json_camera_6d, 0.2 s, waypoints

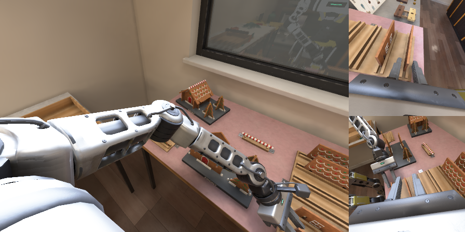R 452 216 329, -52 -1 85, 77 -43 47, 28. L 344 322 407, 63 78 -1, -65 52 -56, 29. Base. Camera 565, 0 -74 -68
{"right": {"position": [0.452, 0.216, 0.329], "rotation": [-0.362, -0.903, -0.230, 0.771, -0.429, 0.471], "gripper": 0.028}, "left": {"position": [0.344, 0.322, 0.407], "rotation": [0.433, -0.355, -0.829, -0.647, 0.517, -0.560], "gripper": 0.029}, "base": [0.000, 0.000, 0.000]}

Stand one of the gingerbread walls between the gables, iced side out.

{"right": {"position": [0.452, 0.216, 0.329], "rotation": [-0.362, -0.903, -0.230, 0.771, -0.429, 0.471], "gripper": 0.028}, "left": {"position": [0.344, 0.322, 0.407], "rotation": [0.434, -0.354, -0.829, -0.647, 0.518, -0.560], "gripper": 0.000}, "base": [0.000, 0.000, 0.000]}
